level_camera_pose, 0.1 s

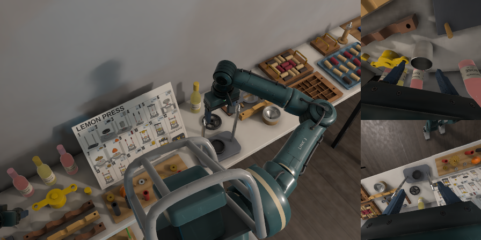R 127 990 735, 0 100 0, -89 0 -46, 82. L -618 1233 470, 0 86 51, -100 1 -1, 78. Base. Camera 1321, -1 81 58, 100 1 0
R532748434500600500411500454082 L345808368500586551400501499078 B500500500

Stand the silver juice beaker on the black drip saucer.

L346812367
